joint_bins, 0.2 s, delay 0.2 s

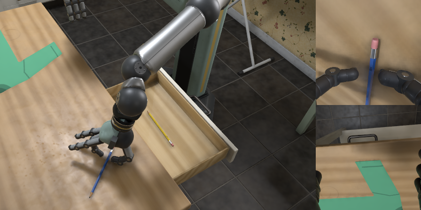R joints 137 -15 -133 55 -78 68 58, 577 35 1033, 0 0 -100, 0 100 0, 126, tips 0 -75 145, 23 74 147, 0 74 147, -23 74 147. L joints -60 143 20 47 -39 48 68, 712 559 866, 30 -5 -95, -62 75 -24, 23, tips 0 21 128, 23 -102 129, 0 -20 131, -23 -101 131. Torso joints 548. Camera 937 1043 1709, -42 -52 -75, -83 55 8

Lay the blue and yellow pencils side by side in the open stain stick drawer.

128 128 128 128 128 128 128 255 128 128 128 128 128 128 128 128 128 128 128 128 128 128 128 128 128 128 128 28 128 126 128 128 128 128 128 130 128 128 128 128 128
